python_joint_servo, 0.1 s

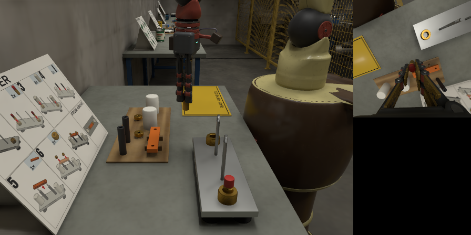R joints -2 -3 30 113 -1 39 40, 458 10 156, 0 -1 -100, 61 79 -1, 18. Torso joints 255. Camera 731 699 410, -30 -86 -41, -94 33 0
arm.servo_j([-0.030, -0.044, 0.523, 1.978, -0.022, 0.678, 0.706])
arm.gripper.move(0.018)
torso.move(0.255)

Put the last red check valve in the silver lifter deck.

arm.servo_j([-0.153, -0.072, 0.537, 2.017, -0.005, 0.656, 0.685])
arm.gripper.move(0.010)
